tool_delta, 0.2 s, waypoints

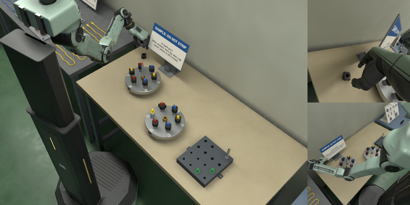R -79 1360 1679, 0 100 0, 95 0 -32, 27, tips 19 24 148, 19 89 150, 8 51 88, -13 48 80. Base. Camera 2328, 0 75 66, 100 0 0

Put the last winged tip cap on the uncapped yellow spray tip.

R508507521501501517501t499499500i500500500m499502502r500500500 B500500500
